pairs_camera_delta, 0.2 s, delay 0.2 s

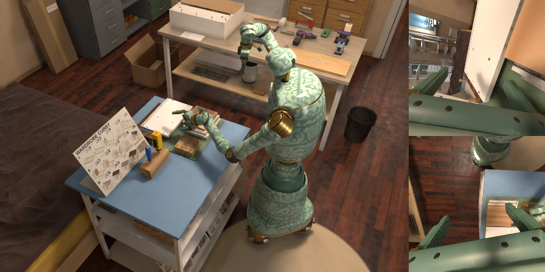R 234 -409 2097, 0 72 69, -22 67 -71, 110. L -159 -92 2200, -80 2 60, 38 79 48, 110. Base. Camera 1562, 0 -72 -69

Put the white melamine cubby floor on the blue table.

R: position x=+0 y=+0 z=+0 rotation rx=+0.0 ry=+0.0 rz=+0.0 | L: position x=-8 y=+1 z=+6 rotation rx=+0.3 ry=-0.6 rz=-0.1 | base forward=+0 left=+0 turn_left=+0.0
